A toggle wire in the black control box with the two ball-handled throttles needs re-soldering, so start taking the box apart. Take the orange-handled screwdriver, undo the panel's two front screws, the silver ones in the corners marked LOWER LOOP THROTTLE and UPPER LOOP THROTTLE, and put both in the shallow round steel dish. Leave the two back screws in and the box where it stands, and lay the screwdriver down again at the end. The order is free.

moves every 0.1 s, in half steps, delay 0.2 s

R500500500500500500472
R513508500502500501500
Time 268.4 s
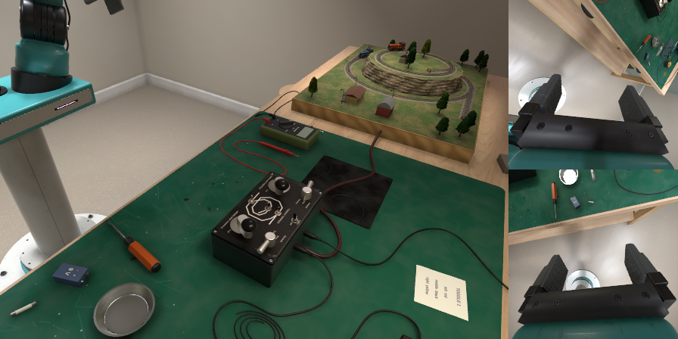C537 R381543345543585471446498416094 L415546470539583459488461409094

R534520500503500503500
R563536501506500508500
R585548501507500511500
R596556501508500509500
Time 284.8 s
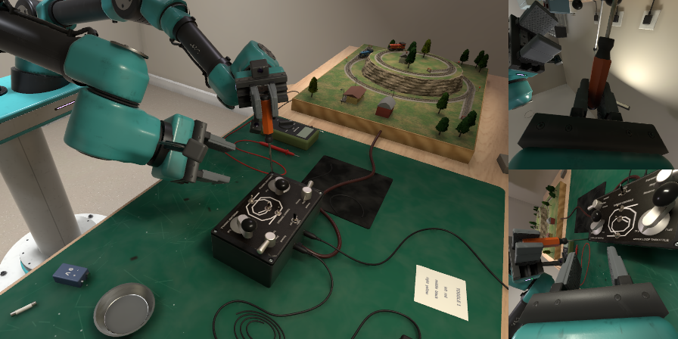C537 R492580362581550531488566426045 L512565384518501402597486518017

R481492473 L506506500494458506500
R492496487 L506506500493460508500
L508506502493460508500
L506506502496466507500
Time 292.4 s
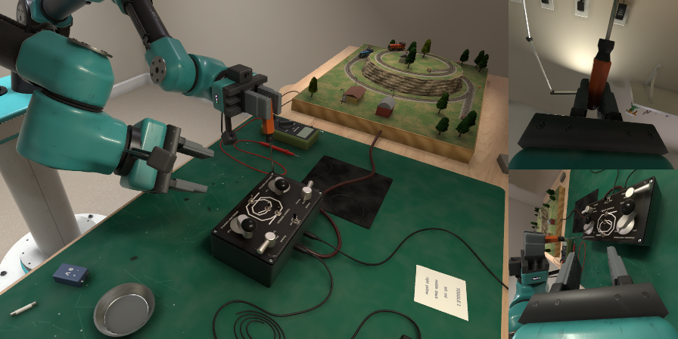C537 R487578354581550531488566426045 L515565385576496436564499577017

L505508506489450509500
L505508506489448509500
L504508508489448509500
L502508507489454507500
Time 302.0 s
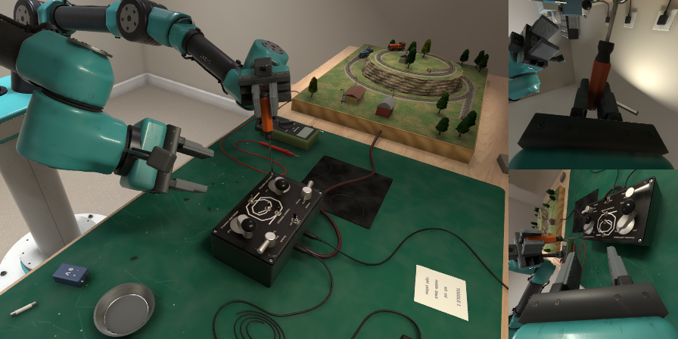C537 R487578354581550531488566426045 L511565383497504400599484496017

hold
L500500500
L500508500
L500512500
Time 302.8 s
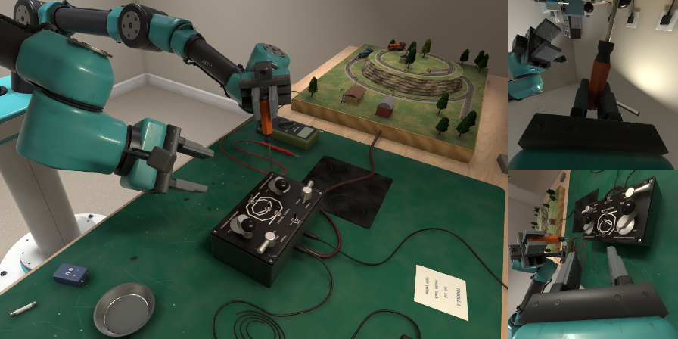C537 R487578354581550531488566426045 L511566383496503400599484496017

L503506497499494502500
L506506495497486501500
L505506497497474503500
L507506498494466505500
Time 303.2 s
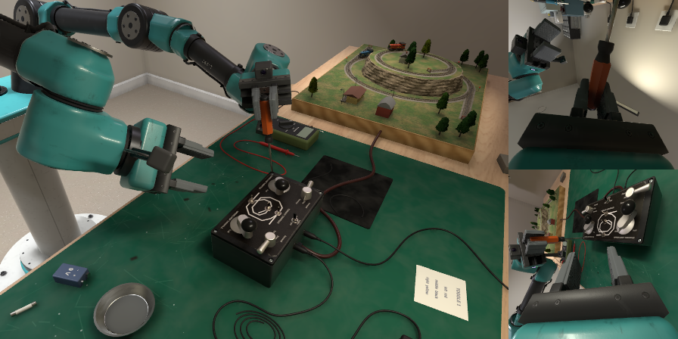C537 R487578354581550531488566426045 L511565383501502400599484501017

L506506500494462505500
L508504500494460506500
L508504500494458506500
L508506500494458506500
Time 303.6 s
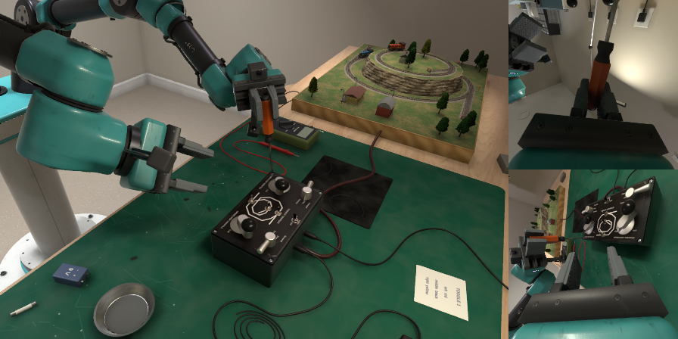C537 R487578354581550531488566426045 L512565383524498403596487524017

L508506502493458508500
L508506502493458508500
L508506502496458507500
L507506504494458506500
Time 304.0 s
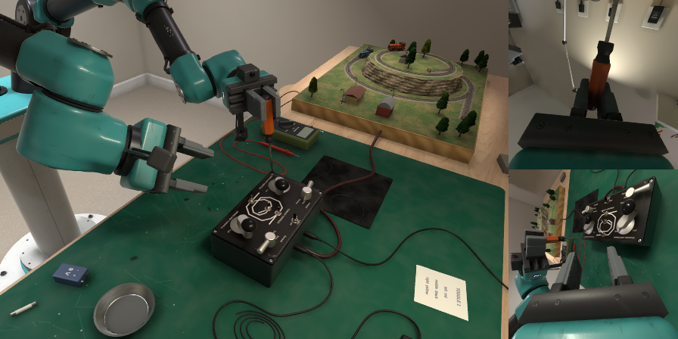C537 R487578354581550531488566426045 L514565384552495415585494553017

L507506504493458508500
L505506504493458508500
L505506506494458506500
L505506506493454508500
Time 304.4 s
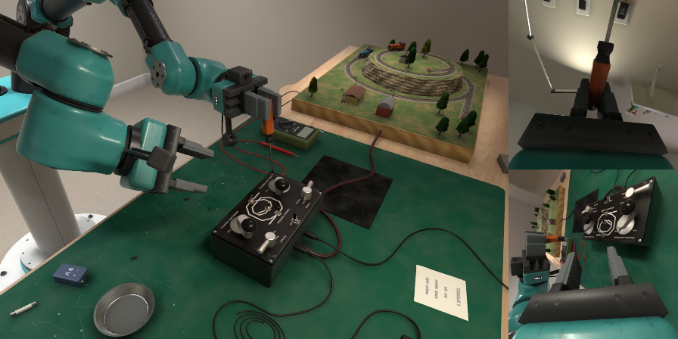C537 R487578354581550531488566426045 L515565385576495435565500576017

L506506508491448510500
L504506508491446508500
L504508508491446508500
L502508507491452508500
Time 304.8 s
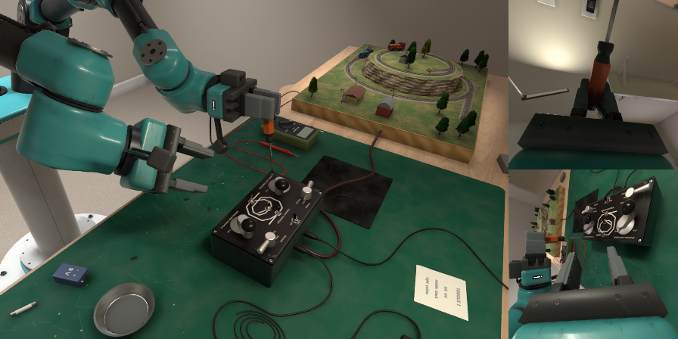C537 R487578354581550531488566426045 L516566387596497471529508595017

L500504506492464506500
L499498504495482503500
L499490502500498500500
L499490497503516499500
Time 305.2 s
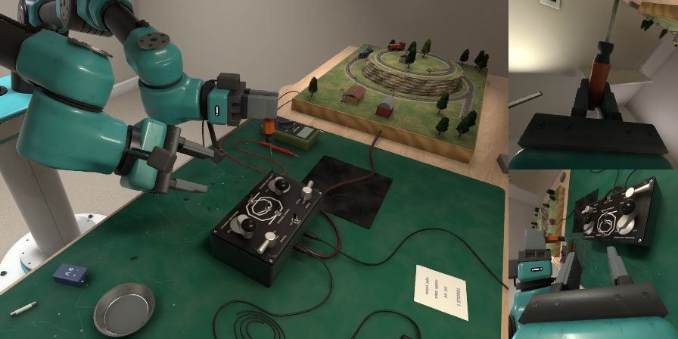C537 R487578354581550531488566426045 L516566388600500496504513599017

L500494494506532495500
L500496492506546494500
L499498491509554492500
L495500490509554492500
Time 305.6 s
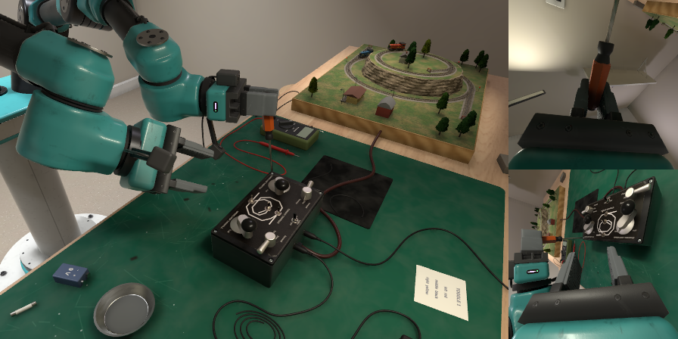C537 R487578354581550531488566426045 L516564387598498480520510597017

L494502492508548494500
L495500494508544494500
L494498494508544494500
L495500494506542494500
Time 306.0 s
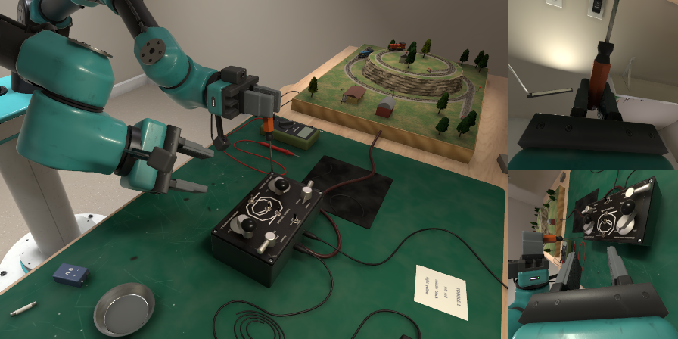C537 R487578354581550531488566426045 L515564385580495441559502580017

L495500494506540494500
L494500494506538494500
L493498496504538493500
L495498496504540493500
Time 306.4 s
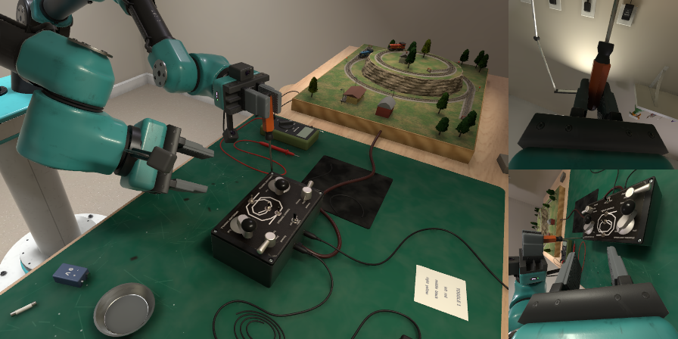C537 R487578354581550531488566426045 L514564384561496421579496562017

L495500496504540493500
L492500498504540493500
L492500500506540494500
L492500500506540494500
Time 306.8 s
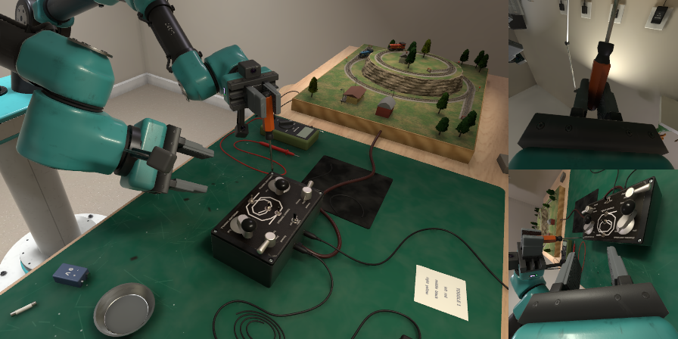C537 R487578354581550531488566426045 L513564383533498405594489533017

L494502498504540493500
L496502501504536495500
L495502503503528497500
L495504503501518496500
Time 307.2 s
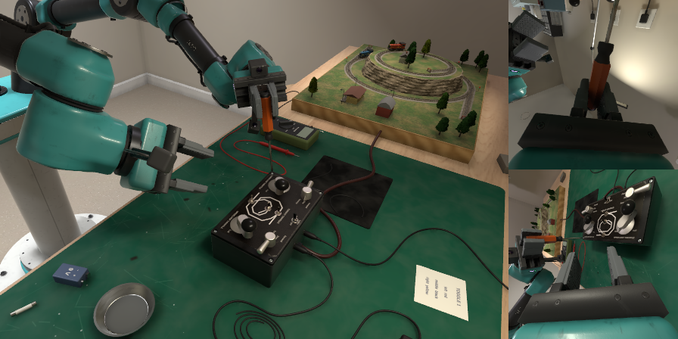C537 R487578354581550531488566426045 L511564383505503400599485504017

L497512501
L500512500
hold
hold
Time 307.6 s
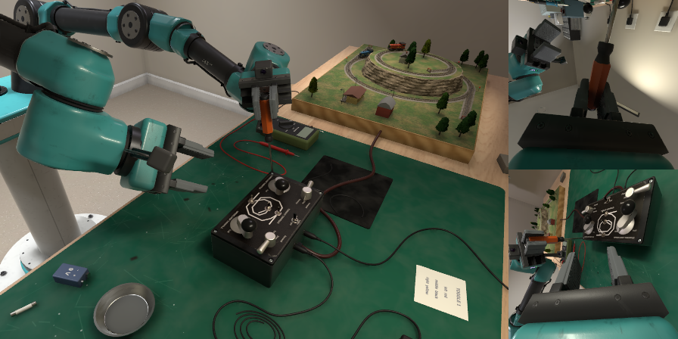C537 R487578354581550531488566426045 L511565383497503400599483496017

L501502498
L499496497
L499494497
L499496497
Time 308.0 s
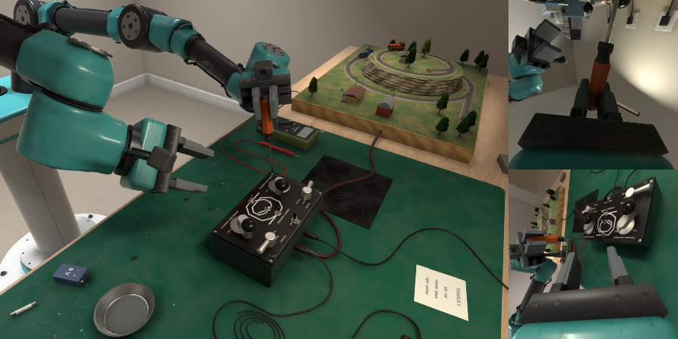C537 R487578354581550531488566426045 L511565383497504400599483496017

L501506498
L500512500
L500510500
hold
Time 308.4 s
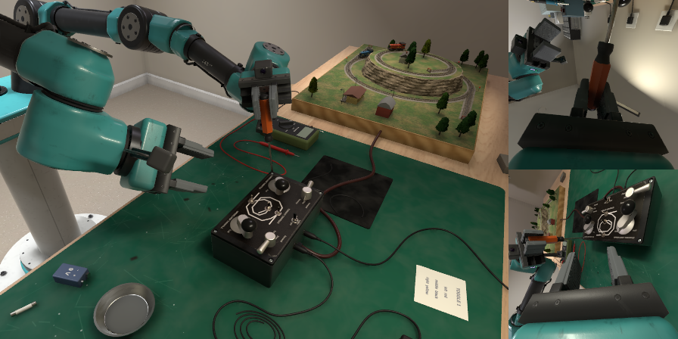C537 R487578354581550531488566426045 L511566383497503400599483496017

hold
hold
L505504497497494501500
L504504499497486503500
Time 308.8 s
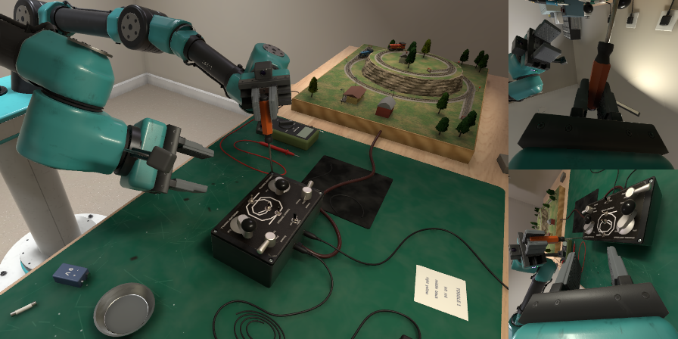C537 R487578354581550531488566426045 L511566383497503400598483496017

L504504499495476503500
L506504500494466505500
L508504500494460506500
L508504500494460506500
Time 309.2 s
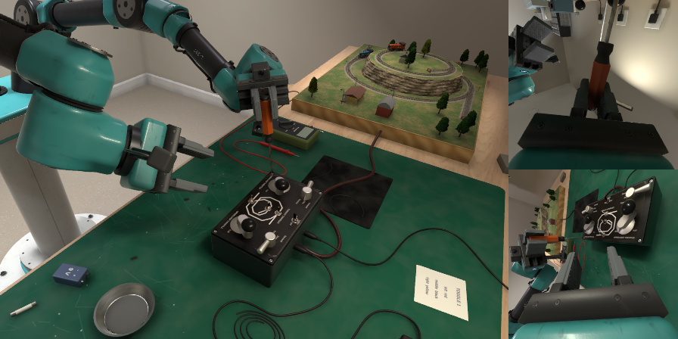C537 R487578354581550531488566426045 L512565383514499401598486514017

L508504500493458508500
L508504500493456508500
L508504502494458506500
L508504502493458508500
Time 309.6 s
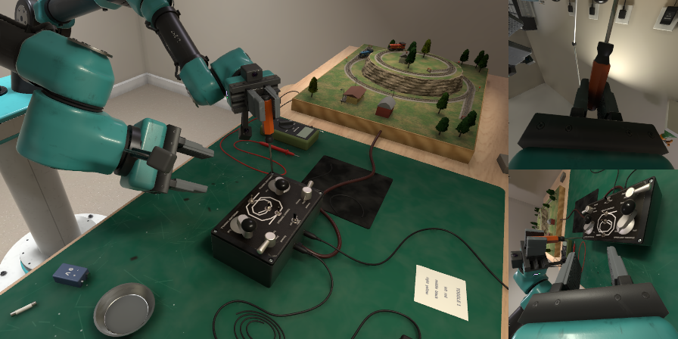C537 R487578354581550531488566426045 L513566383543496410590491543017

L508506502493458508500
L507506504494458506500
L507506504493458508500
L505506504493456508500
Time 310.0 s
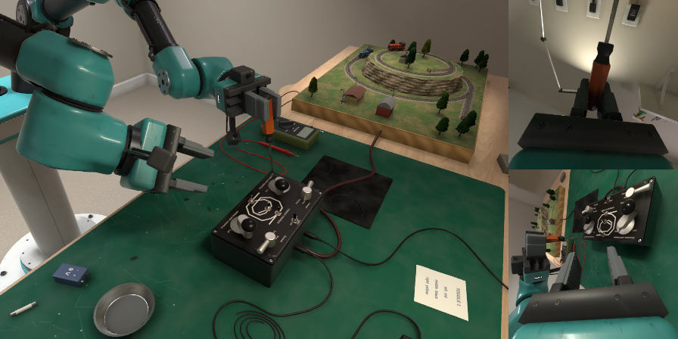C537 R487578354581550531488566426045 L515566385568494427573497569017

L505506506493456508500
L505506506491454508500
L506506508491448508500
L506506508491444510500
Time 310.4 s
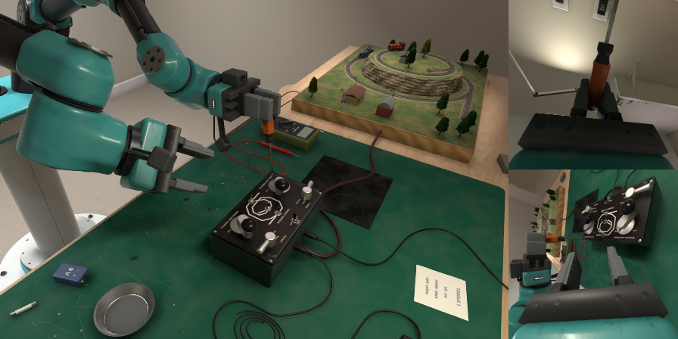C537 R487578354581550531488566426045 L516566386588495454547505588017

L503506509489446509500
L502506507491454508500
L501502504494468505500
L499494504495484503500
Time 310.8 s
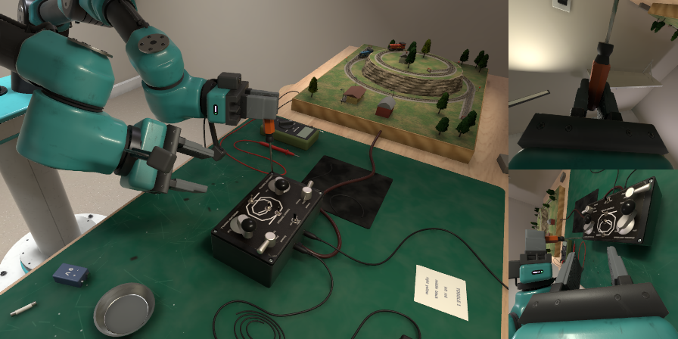C537 R487578354581550531488566426045 L516566388600499490510512599017

L500490500498502499500
L501490496503520497500
L502494494506536494500
L498496493506546494500
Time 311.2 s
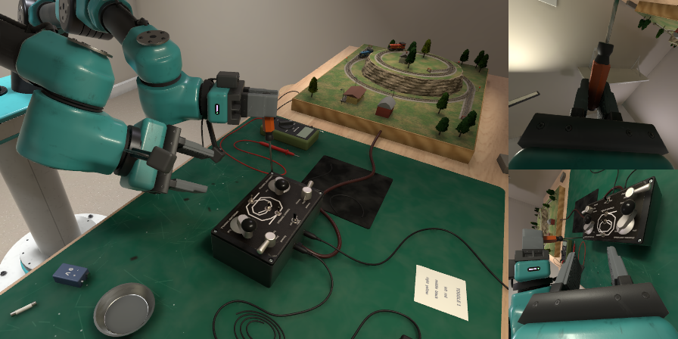C537 R487578354581550531488566426045 L516565388599499490510512599017

L497500491508552494500
L495498490511554493500
L496500492509550492500
L496500492506544494500
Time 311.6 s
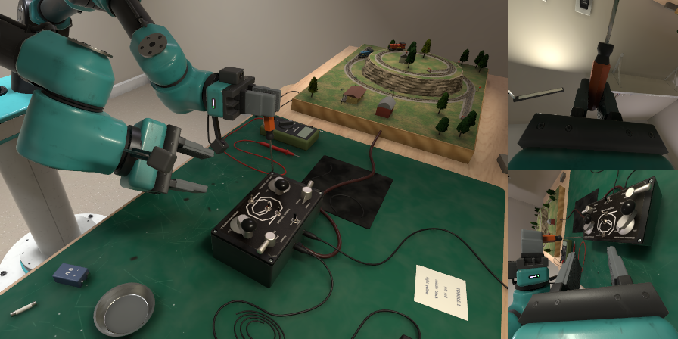C537 R487578354581550531488566426045 L516564386589495454546505588017

L494500492506542494500
L495498496506540494500
L495500496506540494500
L494500494506540494500
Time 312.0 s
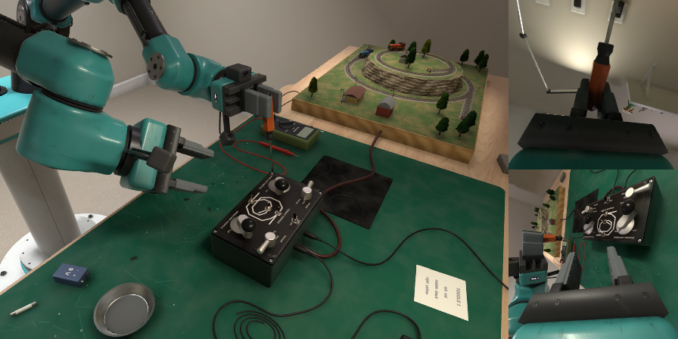C537 R487578354581550531488566426045 L515564384569495428572498569017

L494500494506540494500
L493498496504538493500
L492500498504540493500
L492500498504542493500
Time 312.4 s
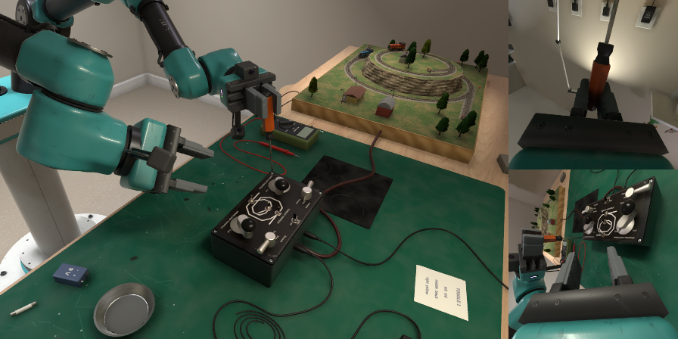C537 R487578354581550531488566426045 L514564383545497411589492545017

L494502500506542494500
L494500500504540493500
L494502500504538493500
L494500498504534495500
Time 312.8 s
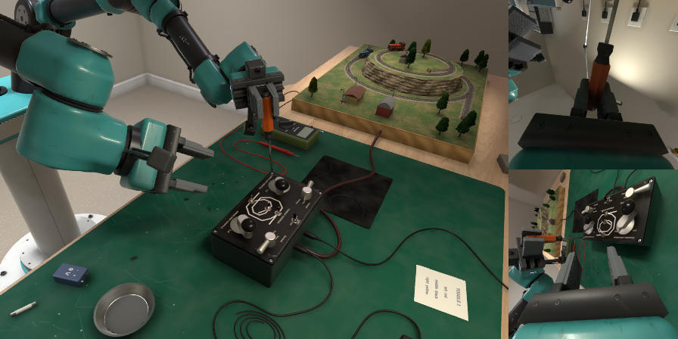C537 R487578354581550531488566426045 L512564382513501401598486512017

L496500501501526496500
L495506503501516498500
L497512501
L500512500
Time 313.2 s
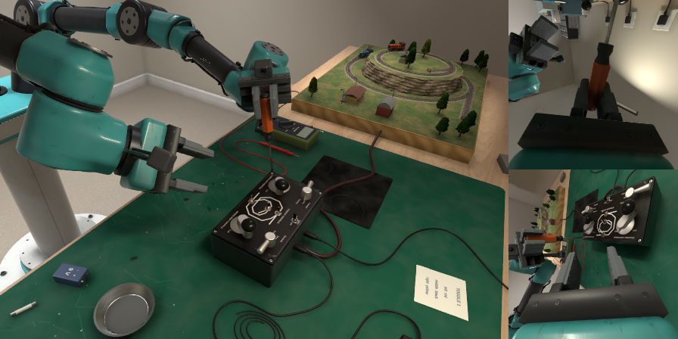C537 R487578354581550531488566426045 L511565382497503400599484497017

hold
L500506500500500500500
hold
hold
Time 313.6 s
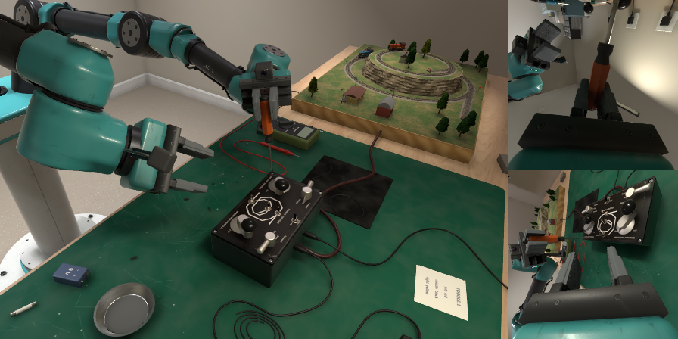C537 R487578354581550531488566426045 L511566383496503400599484496017

L499508497
hold
hold
hold
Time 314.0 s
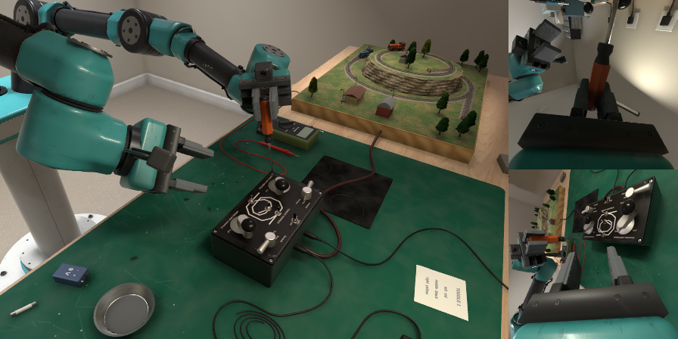C537 R487578354581550531488566426045 L511566383497503400599483496017

hold
hold
hold
L503504497497494501500
L505504497497486503500
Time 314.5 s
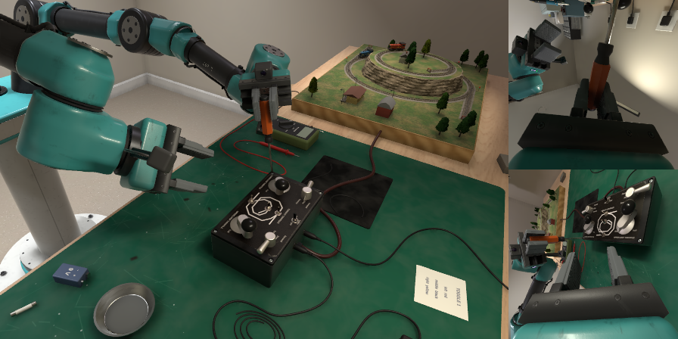C537 R487578354581550531488566426045 L511566383496503400599483496017

L505504497497474503500
L506504500494466505500
L506504500494464505500
L506504500494460506500
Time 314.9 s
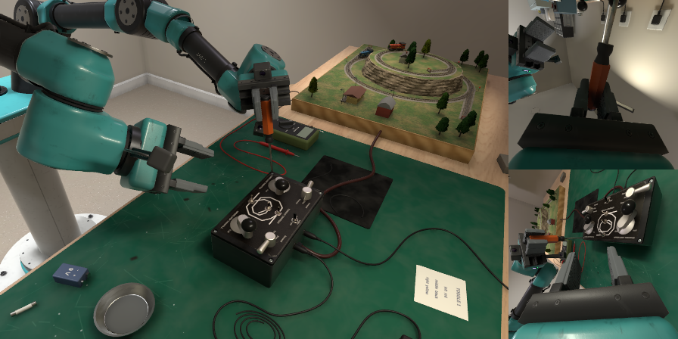C537 R487578354581550531488566426045 L512566383510500401598485510017

L508504500494458506500
L508504500496458507500
L508504502493456508500
L508504502493458508500
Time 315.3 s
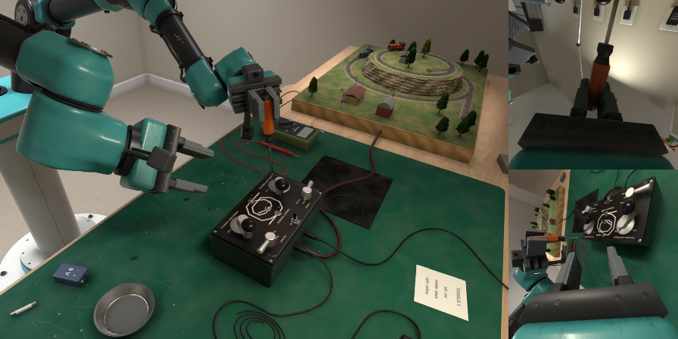C537 R487578354581550531488566426045 L513566383542496409590491542017

L508504502494458506500
L507506504494458506500
L505506504493458508500
L505506504493458508500
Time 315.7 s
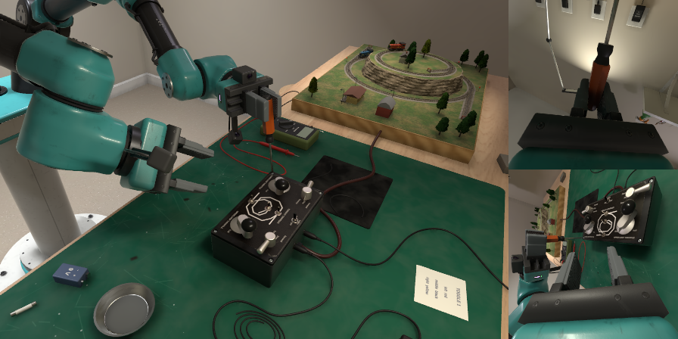C537 R487578354581550531488566426045 L515566384565495424576496565017

L505506506493458508500
L505506506493454508500
L504506508491448508500
L504506508491444508500
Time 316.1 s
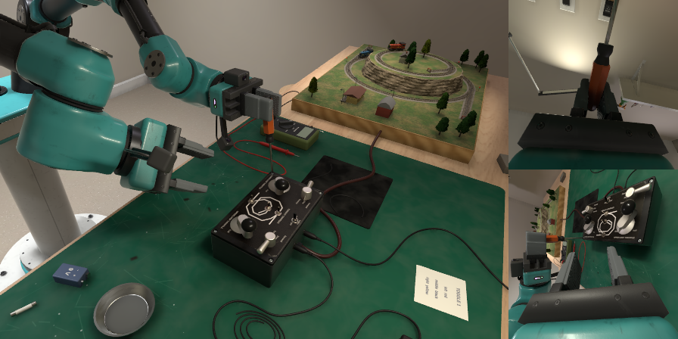C537 R487578354581550531488566426045 L516566386585495448552503585017

L504506508491446510500
L501506509491454508500
L500504506492464506500
L499496504497480503500
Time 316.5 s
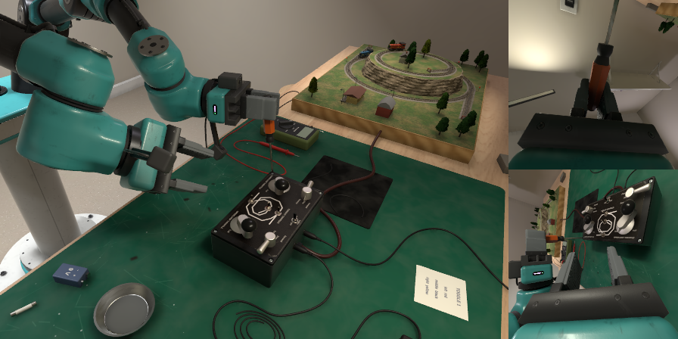C537 R487578354581550531488566426045 L517566388599499488512511599017

L500490500500498500500
L501490496501516498500
L500494494504532495500
L499494491508546494500
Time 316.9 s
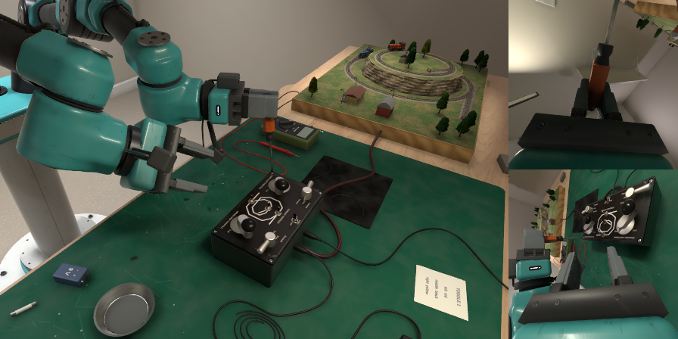C537 R487578354581550531488566426045 L517565388600499494506513599017

L497498491511552493500
L495500490509554492500
L495502490508550494500
L496500492508546494500
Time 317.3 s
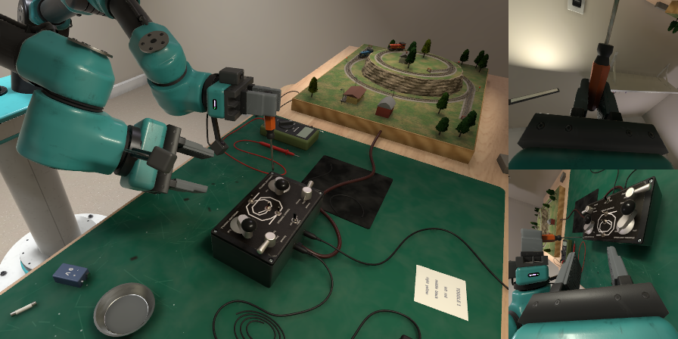C537 R487578354581550531488566426045 L516564386592496460540506591017

L494498494506542494500
L495500496506540494500
L495500494506540494500
L494500494506540494500
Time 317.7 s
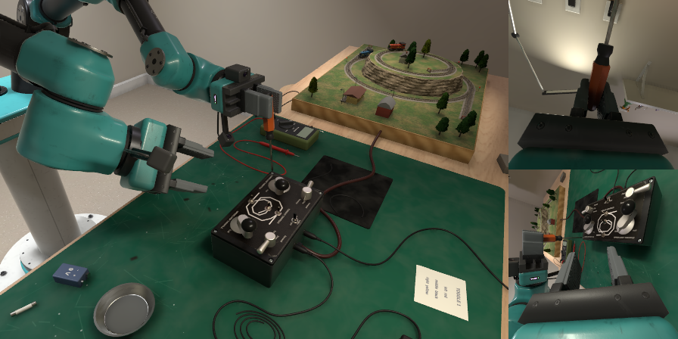C537 R487578354581550531488566426045 L515564384573495432568499573017

L493498496504538493500
L493500496504540493500
L493500496506540494500
L492500498506540494500
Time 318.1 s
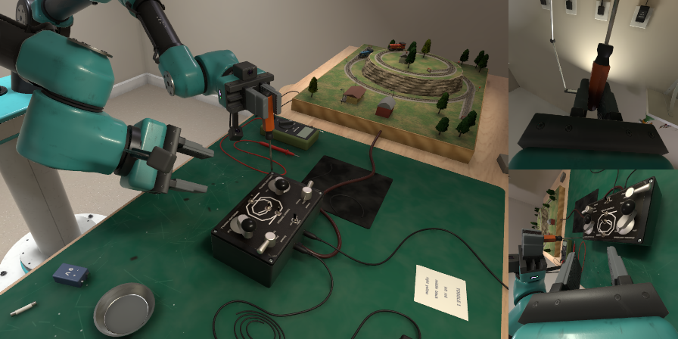C537 R487578354581550531488566426045 L514564383546497411588492546017

L492500498504540493500
L494502498504540493500
L494502500504540493500
L496502501504536495500
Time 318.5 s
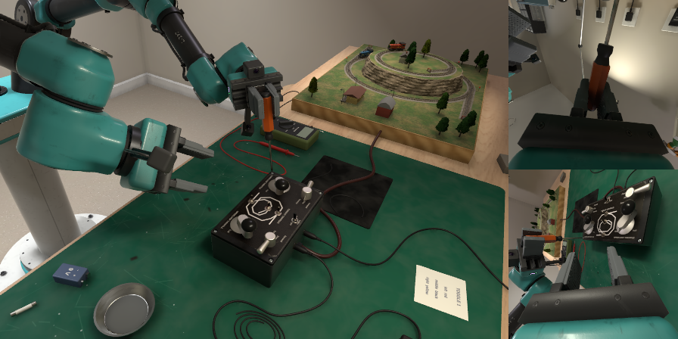C537 R487578354581550531488566426045 L512564382522500402597487522017

L496500499501528496500
L495504503501518496500
L497510503501508498500
L497510501
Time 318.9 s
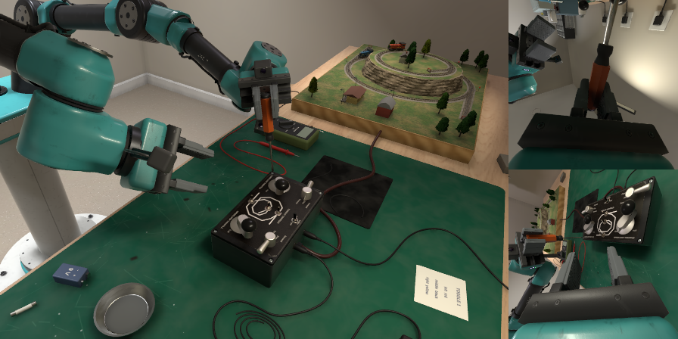C537 R487578354581550531488566426045 L511565382497504400599484497017

hold
L500506500
hold
hold
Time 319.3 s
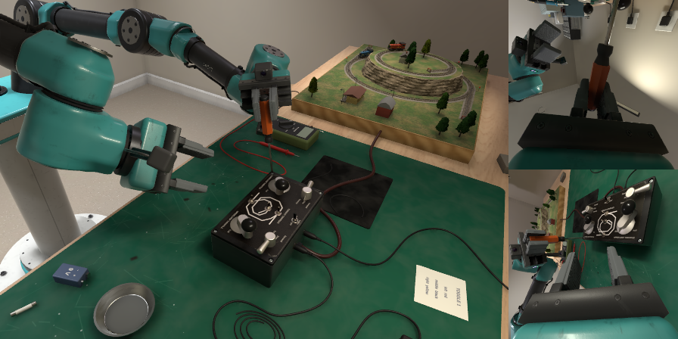C537 R487578354581550531488566426045 L511566382497503400599483496017

L503506499499494502500
L505506497499486502500
L505504497497476503500
L507504498494466505500
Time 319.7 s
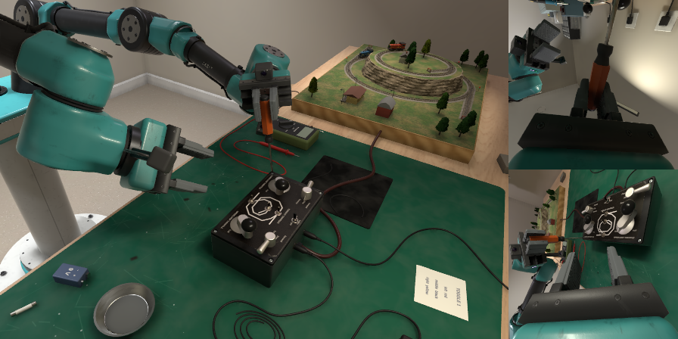C537 R487578354581550531488566426045 L511566383500502400599484499017

L508504500494462505500
L508504500494460506500
L508504500494458506500
L508504500494458506500
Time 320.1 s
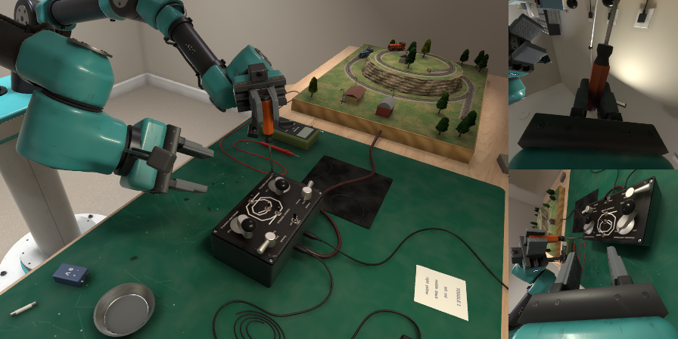C537 R487578354581550531488566426045 L513566383527498404595488527017

L508504502493458508500
L508504502493458508500
L508504502496460507500
L507504504496458507500
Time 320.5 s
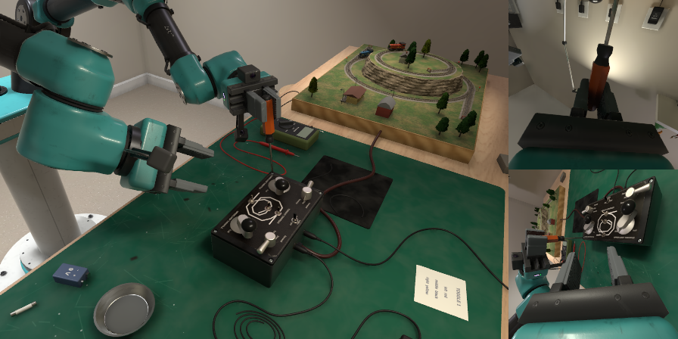C537 R487578354581550531488566426045 L514566384552495415585493552017

L505506504494458506500
L505504504494458506500
L505504506493458508500
L505504506491456508500
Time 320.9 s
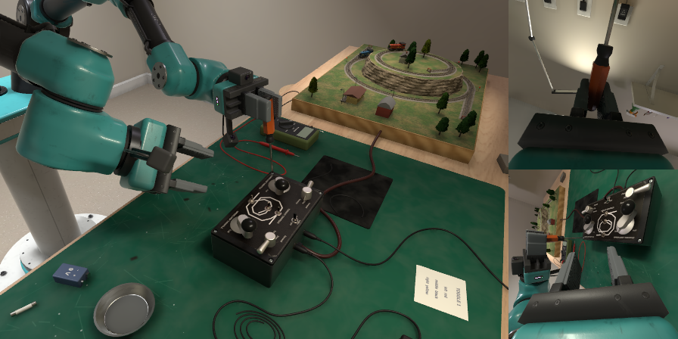C537 R487578354581550531488566426045 L515566385575495434566499575017

L506506508491448508500
L506506508491446510500
L504506508491446510500
L502506507491452508500
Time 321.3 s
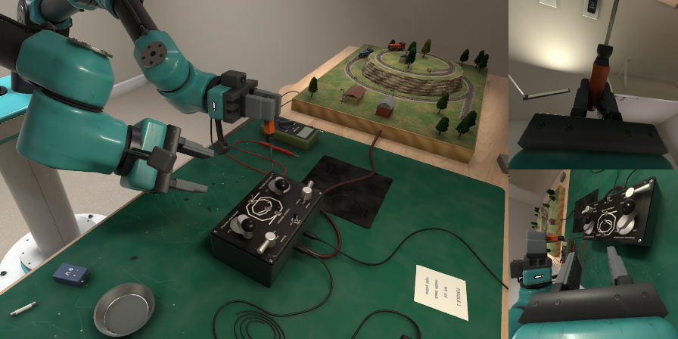C537 R487578354581550531488566426045 L516566386594496465535507593017

L500504506492464504500
L499496504495482503500
L500488500497498501500
L501488496503516499500
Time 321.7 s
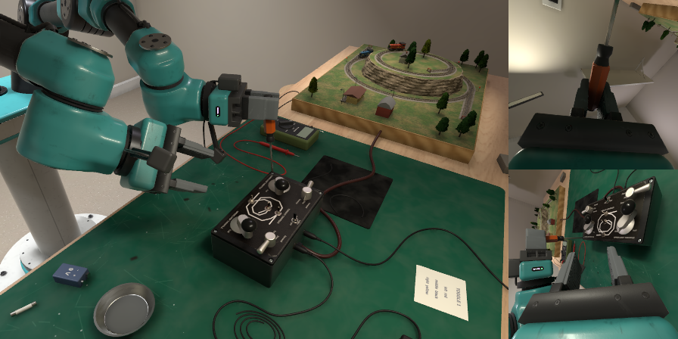C537 R487578354581550531488566426045 L517566388600500494506513599017

L500494494506532495500
L499496491507546492500
L495498488509552492500
L495500490511554493500
